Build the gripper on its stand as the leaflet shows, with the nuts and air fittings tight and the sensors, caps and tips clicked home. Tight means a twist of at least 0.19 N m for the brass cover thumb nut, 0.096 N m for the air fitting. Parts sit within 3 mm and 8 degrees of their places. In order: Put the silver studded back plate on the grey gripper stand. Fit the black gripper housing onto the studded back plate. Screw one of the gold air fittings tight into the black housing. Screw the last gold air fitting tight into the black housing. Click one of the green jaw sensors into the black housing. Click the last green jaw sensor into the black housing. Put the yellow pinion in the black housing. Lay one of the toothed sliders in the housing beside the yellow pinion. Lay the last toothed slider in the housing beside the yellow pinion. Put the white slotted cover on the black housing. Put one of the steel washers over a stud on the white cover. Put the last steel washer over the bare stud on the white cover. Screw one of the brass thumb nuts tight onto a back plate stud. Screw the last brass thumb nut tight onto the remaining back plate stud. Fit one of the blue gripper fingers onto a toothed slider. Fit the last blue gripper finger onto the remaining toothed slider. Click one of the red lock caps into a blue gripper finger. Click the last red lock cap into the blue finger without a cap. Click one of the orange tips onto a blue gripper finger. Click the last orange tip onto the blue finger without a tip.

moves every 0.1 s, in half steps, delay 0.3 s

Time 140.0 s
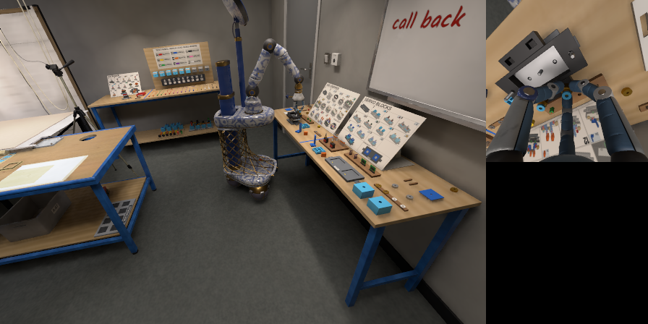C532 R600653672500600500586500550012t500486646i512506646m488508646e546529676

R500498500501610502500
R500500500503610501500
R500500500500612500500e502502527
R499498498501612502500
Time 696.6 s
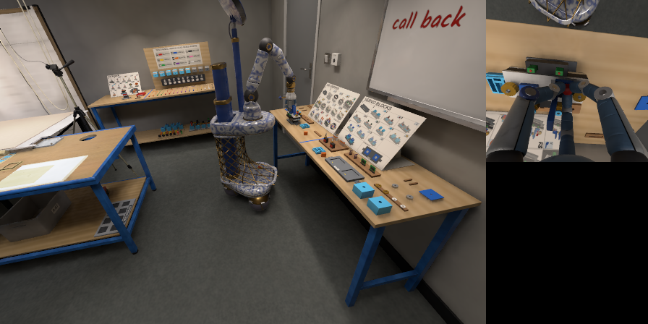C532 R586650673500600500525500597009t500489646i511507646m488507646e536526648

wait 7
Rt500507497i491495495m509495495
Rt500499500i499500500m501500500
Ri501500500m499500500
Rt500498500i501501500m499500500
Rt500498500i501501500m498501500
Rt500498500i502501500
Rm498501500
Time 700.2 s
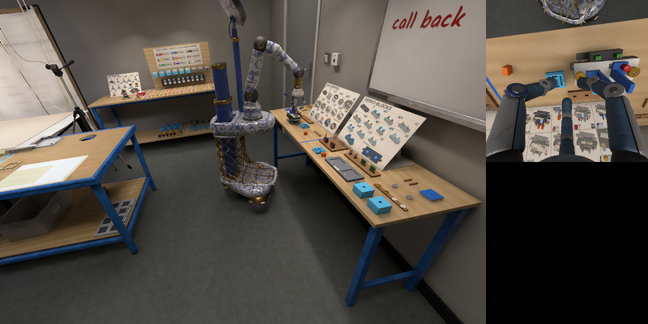C532 R592637637500600501546499589037t500474646i523513646m478513646e528523640

R525548384499522498500
R521546408499520498500
R512542443497514499500
R505528474496508498500
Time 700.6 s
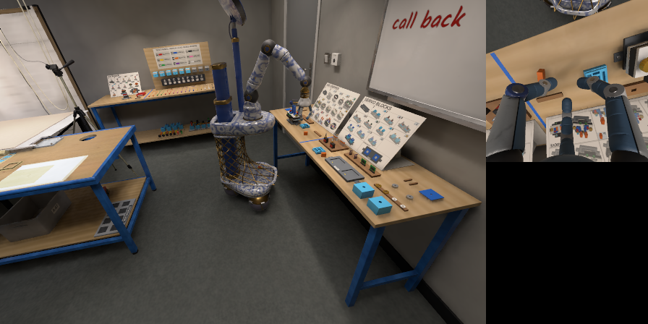C532 R597647610499600501562500579037t500474646i523513646m478513646e540529629

R504512491
hold
hold
R500500500500500500500
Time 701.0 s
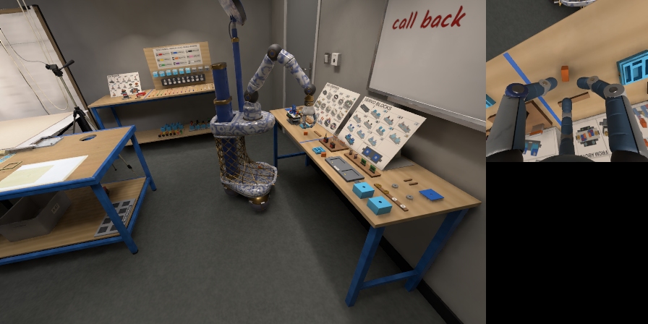C532 R600656596500600500570500571037t500474646i523513646m478513646e547535621

hold
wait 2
R497512499500496500500
R494524499500492500500
R493534500500492500500
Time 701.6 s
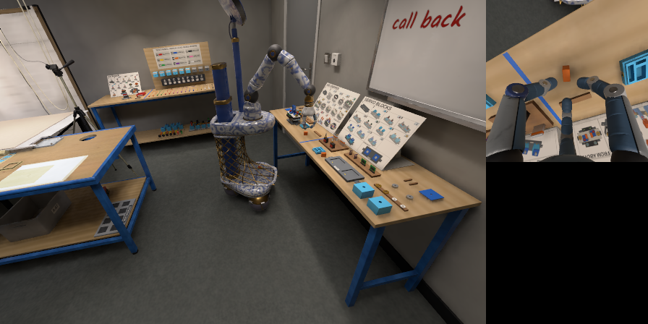C532 R600657595500600500570500571037t500474646i523513646m478513646e548535621

R494540501500494500500t500501500i498499500m502499500
R497532499500496500500t500504500i496498500m504498500
R500520500
R500510500t500504500i496498500m504498500
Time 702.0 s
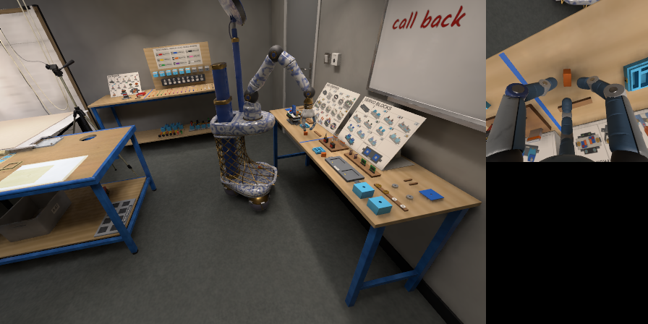C532 R599661595500600500567500574037t500474646i523513646m478513646e550537619

Rt500504500i496497500m504498500
Rm504498500
Rt500504500i496497500m504498500
Rt500504501i496498500m504497500
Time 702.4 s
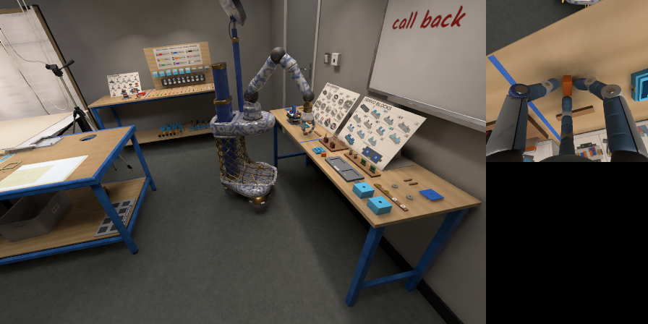C532 R599666595500600500566500576028t500478646i519512646m481511646e552540617

Ri496498500m504497500
Rt500504500i496498500m504497500
Rt500502498i497498498m503498498
Rt500505497i493496496m507496496
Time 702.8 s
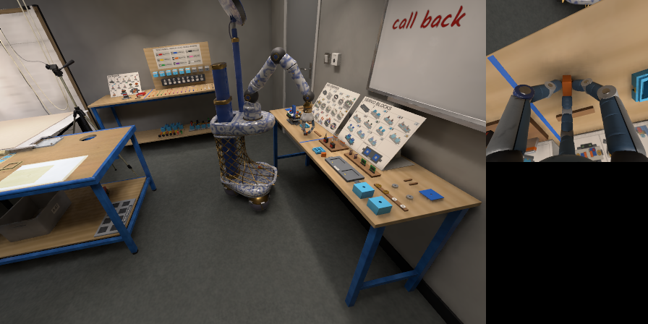C532 R599667595500600500566500575019t500482646i515509647m486508647e552540617

Rt500509495i489493493m512494493
Ri488493493m512494493
Rt500509496
R500496500
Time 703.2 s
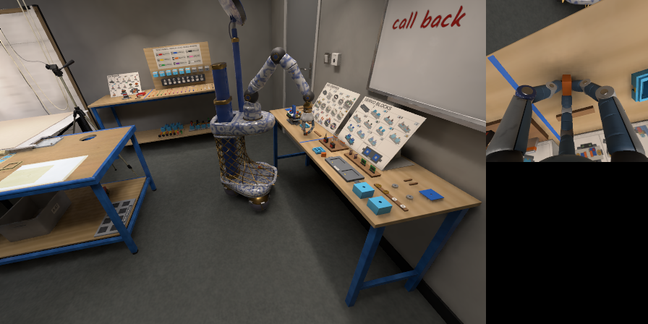C532 R599666595500600500566500575015t500484646i513508646m487507647e552540617

R498482501t500509496
R499464506
R499444517500498500500m512494494
R495432534500494500500i488492494
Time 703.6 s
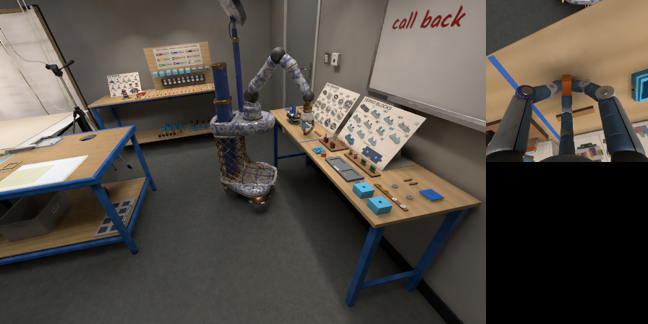C532 R599666595500600500566500575013t500485646i513507646m488506646e552539617

R492432564498490501500
R489438589498488501500
R488444606500486500500
R485448610500484500500
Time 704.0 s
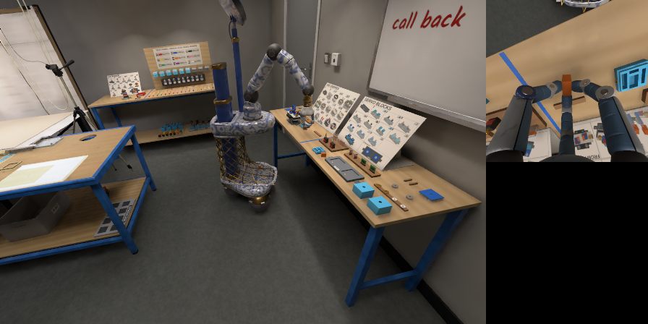C532 R598655599501600500564500577013t500485646i513507646m488507646e545533622

R486450612500484500500
R486448612500484500500
R485448613500484500500
R486450612500484500500
